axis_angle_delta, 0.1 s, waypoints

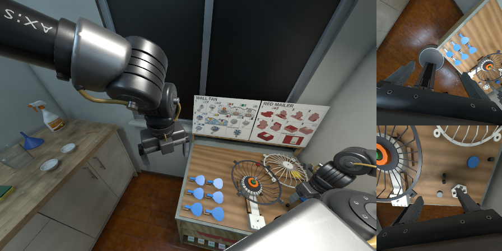R 158 -602 1012, 0 0 -100, -28 -96 0, 78. L 382 -61 1302, 0 0 -100, 0 -100 0, 110. Base. Head -22 39. Camera 130 -32 1636, 72 -29 -63, -37 -93 0

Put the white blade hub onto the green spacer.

right position: -6.5 -4.0 -2.9; rotation: -0.03 0.13 -0.99 1.6
left position: 0.0 0.0 0.0; rotation: -0.26 -0.86 -0.44 0.1
base: 0.0 0.0 -0.1
head: -0.8 0.5
